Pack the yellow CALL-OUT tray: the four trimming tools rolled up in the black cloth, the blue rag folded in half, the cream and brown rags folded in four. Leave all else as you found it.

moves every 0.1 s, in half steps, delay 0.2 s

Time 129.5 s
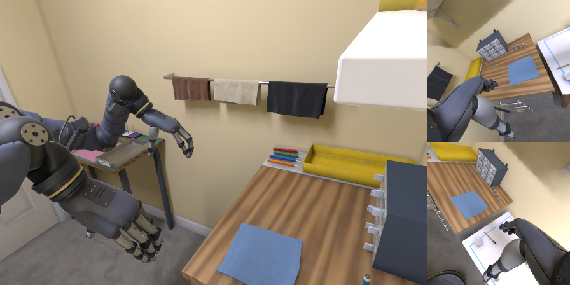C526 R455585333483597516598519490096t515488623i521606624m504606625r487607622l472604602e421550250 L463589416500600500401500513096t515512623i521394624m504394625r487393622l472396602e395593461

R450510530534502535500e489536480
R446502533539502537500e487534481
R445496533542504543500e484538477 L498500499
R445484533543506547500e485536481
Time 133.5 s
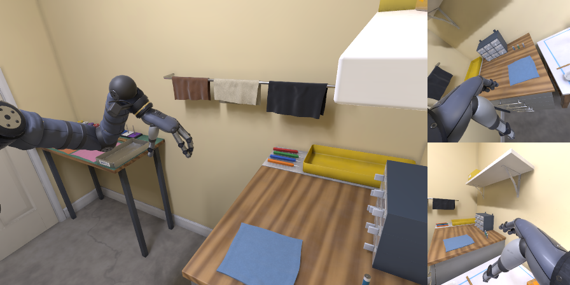C526 R459601268534560572586448503096t515488623i521606624m504606625r487607622l472604602e346595216 L463589416500600500401500513096t515512623i521394624m504394625r487393622l472396602e395593461

R474486494528494522500
R476484496525494518500
R481486497522494515500
R484486496520496511500e493494496
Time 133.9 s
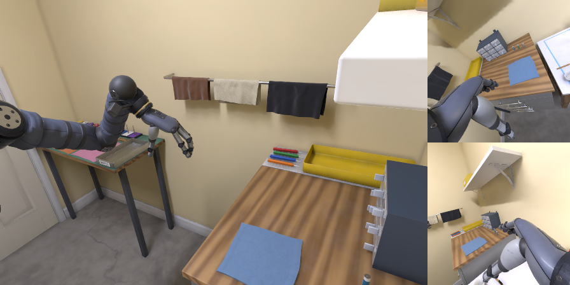C526 R452597267521546586593464496096t515488623i521606624m504606625r487607622l472604602e342594216 L463589416500600500401500513096t515512623i521394624m504394625r487393622l472396602e395593461

R487488497515496509500e493492496
R491490498510496506500e495496497
R493494498507498504500e498498499
hold
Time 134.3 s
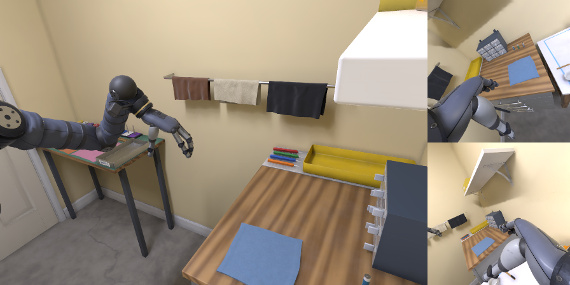C526 R448594266515536592596472495096t515488623i521606624m504606625r487607622l472604602e340593215 L463589416500600500401500513096t515512623i521394624m504394625r487393622l472396602e395593461

hold
R498500494500502500500t500501501i500499501m500498500r500498500l500499501 L502506460490492494500t500499500i500501500m500502500r500502500l500501501e501496502
R497500488500504500500t500505502i500497501r500495500l500496502 L502512419480486487500t500495502i500503501r500505500l500504502e507514486
R496500485500506500500t500521504i500488503m500492500l500497502 L500514405477484483500t500479504i500512503m500508500r500505500l500503502
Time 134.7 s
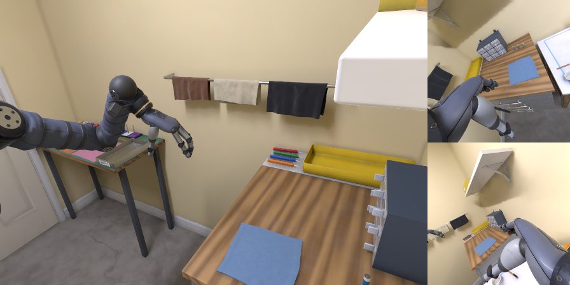C526 R448594266514534593596474495096t515488623i521606624m504606625r487607622l472604602e339592215 L463589415500600499401501512096t515512623i521394624m504394625r487393622l472396602e395593461

R496500485500506500500t500505501i500494501m500495500r500495500 L502512406478484485500t500494501i500506501m500505500r500505500
R496500485500506500500m500496500 L503510410476484486500i500502500m500501500l500501501
R496500486500506500500t500503500i500499500r500495500l500496502 L502510413476484486500t500497500i500501500m500501500r500505500l500504502
R496500486500506500500t500499499i500500499m500497500r500497500l500498501 L501508415478484485500t500503499i500501499m500504500r500503500l500502501
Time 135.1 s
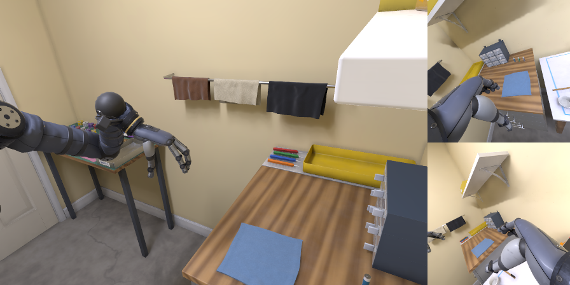C526 R447594263518534592596474491084t515500626i521596626m504600625r488600622l472601604e337592215 L464592394513598483401513499084t515501626i521403626m504400625r488400622l472399604e398599454

R495500487500506500500t500505501i500498500r500495500l501495502 L501506417477484483500t500502498i500503499m500505500r500505500l500504502
R494500485502506499500t500517501i500491501m500494500 L500506419477484483500t500503498i500502499m500505500
R494500485502504499500t500501499i500496500r500495500l500497502 L498506420476484486500t500497499i500505500m500505500r500505500l500504502
R496500485500504500500m500495500l500497502 L499504424476484486500t500495500m500505500
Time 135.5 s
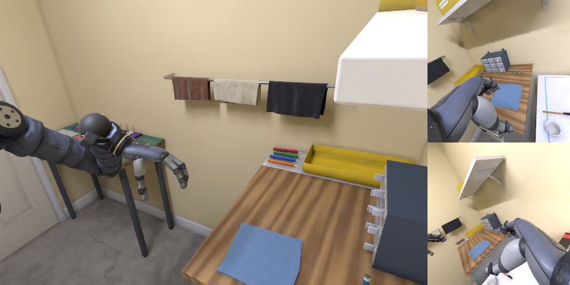C526 R446594260522534592596474486080t515501626i521595626m504597625r488595622l472596606e334591215 L465593375527591469404523484083t515503625i521405625m504404625r488405622l472404607e402609441

R496500486500506500500t500494498i500501499m500495500r500495500l500495502 L497504426478484485500t500491501i500505501m500502500r500505500l501504502
R496500486500506500500t500502499i500498499m500495500 L496504429478484485500t501478500i500512500m500506500
R494500485500506500500t500505500i500497500m500495500r500495500l500495501 L496504431478484485500t500495500i500504500r500505500l500505501
R494498485500506500500t500505500i500496500m500496500 L495502433478482485500t500501499i500501499m500505500e481528437
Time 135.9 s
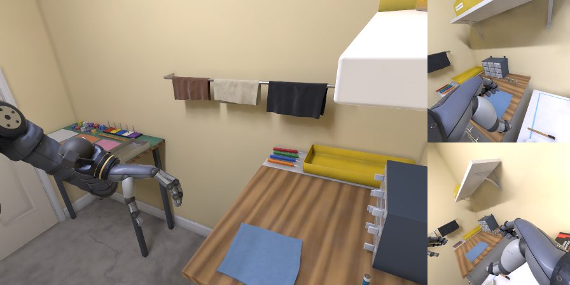C526 R446594256526533591595474482073t515503624i521591626m504590625r488590622l472592608e331591216 L465594357541581458410529468070t515495625i521411626m504409625r488410622l473409609e401618425

R496500485500506500500t500507500i500496500m500498500r500495500l500495500 L493502434477482483500t500496499i500504500m500504500r500505500l499503500e478524440
R496500485500506500500t501520499i500490500m500495500 L494502436477484483500t501483498i500510499m500505499l500500499e482518447
R494500485t500505500i500495500m500495500r500495500l500496500 L492502438476484486500t500497500i500504500m500505500r500505500l499498498e496508460
R495500487500504500500i500496500m500495500 L489502441476484486500t499500500i500502500m500502500l499500498e495506458
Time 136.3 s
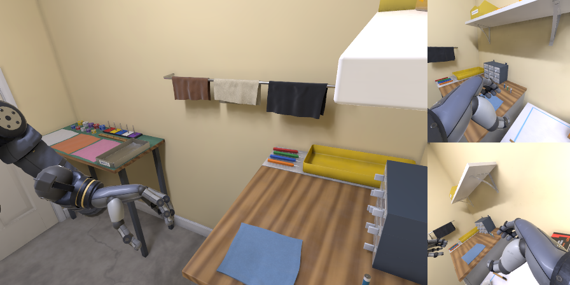C526 R445594253530533589594474478060t515511624i521586625m504586625r488584622l473585609e329591216 L465594342556567451419532451054t516486624i521418625m504416625r488416622l473417611e397624411

R496500485500506500500t500503500i500497500r500495500l500496500 L487504443478484485500t499505501m500503501r500504500l499497498e483512451
R494500485500506500500t499500500m500497500r500497500 L486504446478484485500t500498500i500502500m499500500r500504500l500503499
R494500485500506500500t500507499i500495499r500495500l500495500 L486502446478484485500t501489499i500505500m500502500r500505500l500506500
R494500485500506500500t501519496i500489498m500493499 L484504446478484485500t500498500i500503500m500505500l500506500
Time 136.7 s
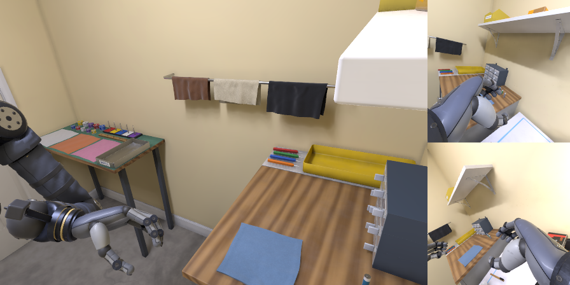C526 R444594249534533588593474474046t515518624i521579626m504580625r488579622l472581609e326591217 L463594329569551448430531436046t515483624i521423625m504420625r488421622l472416609e395627400

R496498486500506500500t500501500i500499500m500499500 L484504453478486485500l500503500
R498500492t501511498i500493499m500495499e493492498 L489502472485490491500t499501500i500502500m500501500
Rt499490502i500503501m500499500 L496502493495496497500t500502500i500499500m500502500
Li500499500
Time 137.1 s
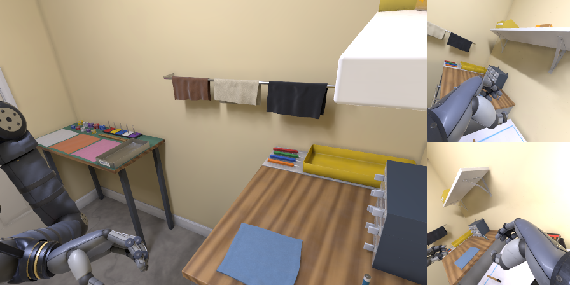C526 R443594246538533587592474470032t515527623i521573625m504576625r488575622l472577609e324591217 L460594318579534450441526424039t515479624i521426625m504424625r488425622l472423609e389629388

Li500499500
hold
hold
B500500502
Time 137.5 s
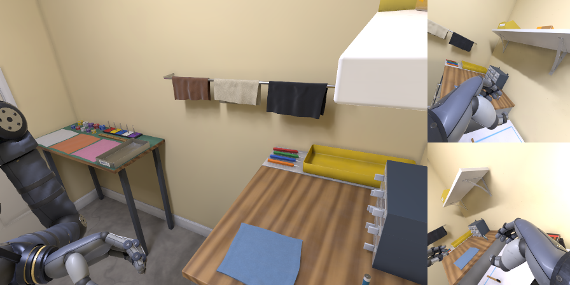C526 R443594246538533587592474470039t515520624i521574625m504574625r488575622l472577609e324590217 L460594318580533450442526423039t515480624i521426625m504426625r488425622l472423609e388629387

B500500506
B500500514
B500500522
B500500529
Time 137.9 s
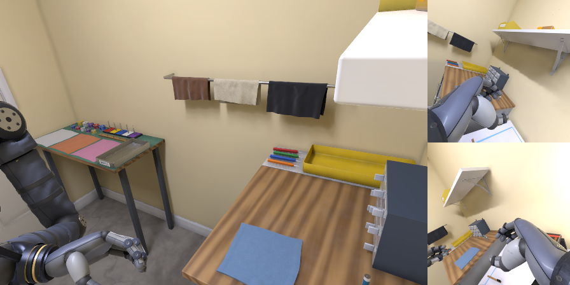C526 R444594247537533587592474471039t515520624i521574625m504574625r488575622l472577609e325590217 L460594319581533451442526422039t515480624i521426625m504426625r488425622l472423609e388629387

B500500535
R501500502 L501500502 B500500541
B500500547
B500500553
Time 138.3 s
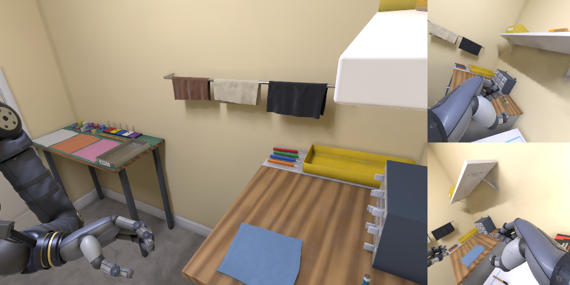C526 R453594258528533590594474480039t515520624i521574625m504574625r488575622l472577609e335590216 L462594331585533459450526417039t515480624i521426625m504426625r488425622l472423609e384629391

R501498504 B500500558
B500500563
R501500502 L499500502 B500500568
B500500572
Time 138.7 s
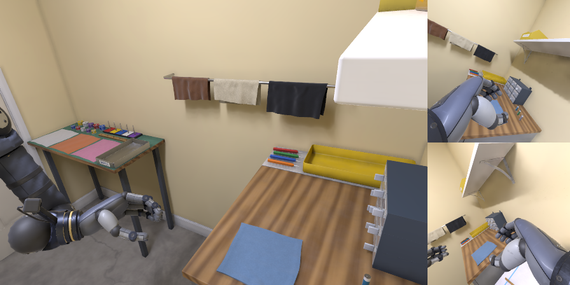C526 R466594279513533594596474496039t515520624i521574625m504574625r488575622l472577609e356590218 L462594352591533474464526410039t515480624i521426625m504426625r488425622l472423609e376629398

B500500575
L501498502 B500500578
B500500580
B500500582
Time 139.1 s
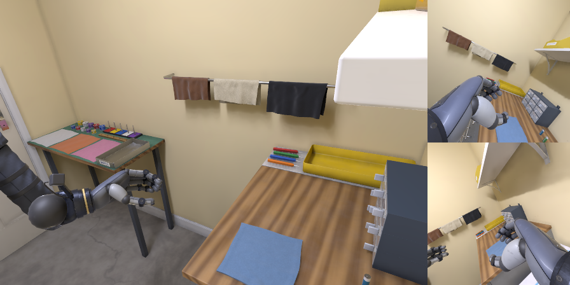C526 R477594309492533594595474518039t515520624i521574625m504574625r488575622l472577609e383590225 L457594380594533495485526405039t515480624i521426625m504426625r488425622l472423609e363629406

L498500501 B500500583
B500500583
B500500583
B500500582
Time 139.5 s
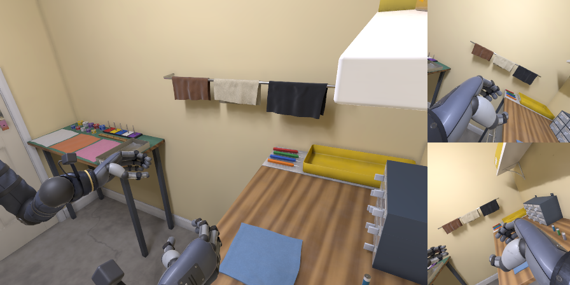C526 R481594345468533589588474541039t515520624i521574625m504574625r488575622l472577609e411590240 L444594409592533518510526404039t515480624i521426625m504426625r488425622l472423609e347629410

B500500581
B500500578
B500500576
B500500572
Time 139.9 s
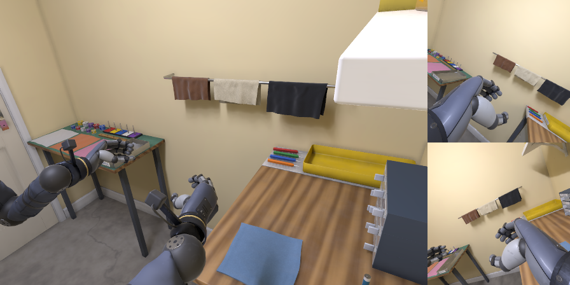C526 R477594381447533578575474561039t515520624i521574625m504574625r488575622l472577609e435590262 L425594434585533541533526409039t515480624i521426625m504426625r488425622l472423609e330629411

B500500568
B500500564
B500500559
B500500553
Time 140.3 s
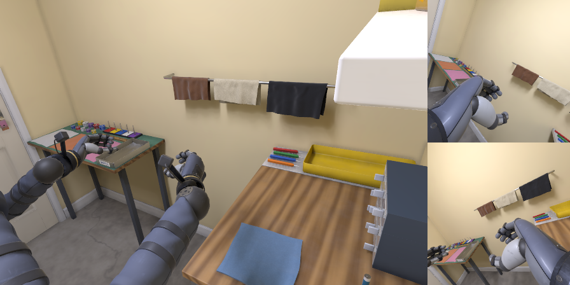C526 R465594411432533565560474576039t515520624i521574625m504574625r488575622l472577609e450590286 L403594451574533558552526419039t515480624i521426625m504426625r488425622l472423609e315629408

L502500499 B500500547
B500500542
R501500498 B500500535
B500500528
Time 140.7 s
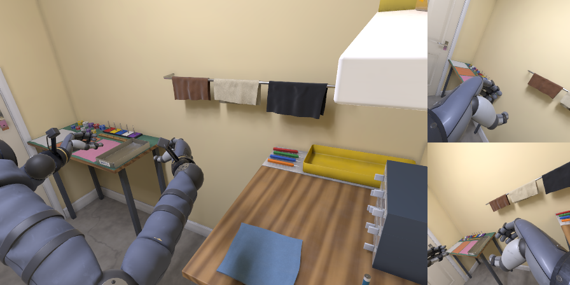C526 R453594430422533553547474584039t515520624i521574625m504574625r488575622l472577609e458590306 L386594460564533569564526428039t515480624i521426625m504426625r488425622l472423609e305629403

B500500521
B500500515
R501500498 L501500498 B500500507
B502500500
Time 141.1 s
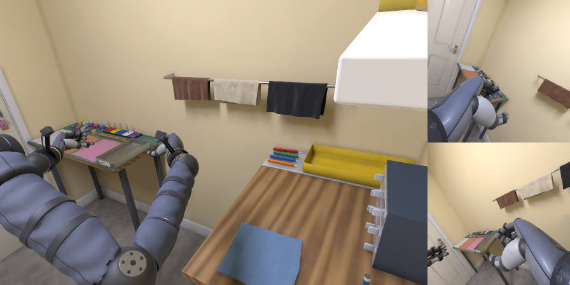C526 R446594439418533547540474588039t515520624i521574625m504574625r488575622l472577609e461590317 L376594464558533574570526433039t515480624i521426625m504426625r488425622l472423609e300629400

B508500493
B516500487
B524500481
B532499475
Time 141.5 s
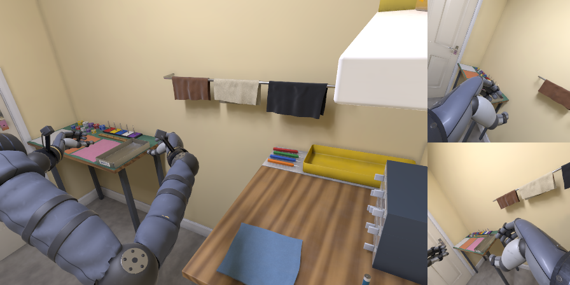C526 R447593440418533548540474588039t515520624i521574625m504574625r488575622l472577609e462590319 L378593465559533574570526433039t515480624i521426625m504426625r488425622l472423609e300629401

R503502503 L503502505 B539499469
B545499466
B551498462
R501500502 B557498456
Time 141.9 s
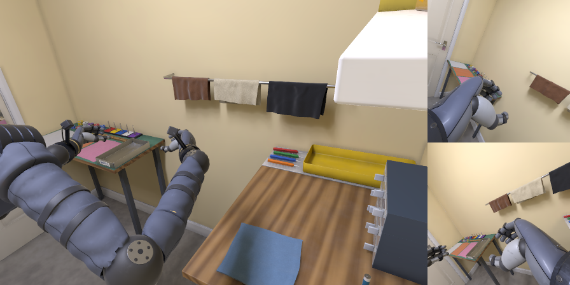C526 R459594445422533554547474584039t515520624i521574625m504574625r488575622l472577609e463590322 L391594476564533569564526428039t515480624i521426625m504426625r488425622l472423609e308629417

B561497454
B564497451
B567497449
B570497448
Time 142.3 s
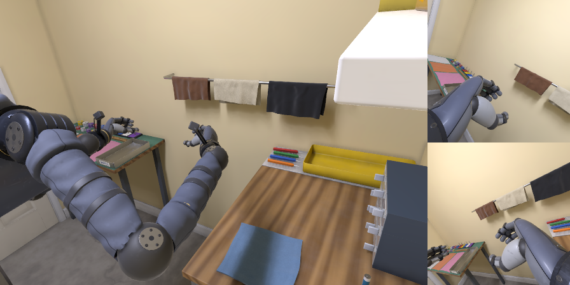C526 R479594452431533564559474577039t515520624i521574625m504574625r488575622l472577609e466590329 L417594492573533559553526419039t515480624i521426625m504426625r488425622l472423609e325629443

L502500499 B571496447
B570496447
B569496449
B567497451
